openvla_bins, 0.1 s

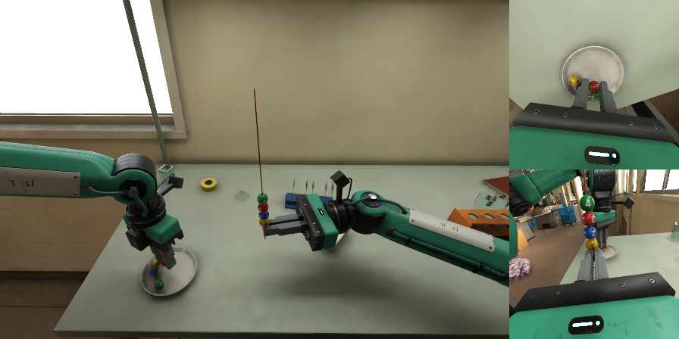R 29 117 482, -99 13 -11, -17 -59 79, 4. L -192 194 518, 7 86 50, 85 21 -48, 19. Base. Head 1 35. Camera 500, 0 -82 -57

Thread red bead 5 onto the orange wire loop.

128 128 128 128 128 128 0 131 118 123 121 124 124 37 128 128 128 128 128
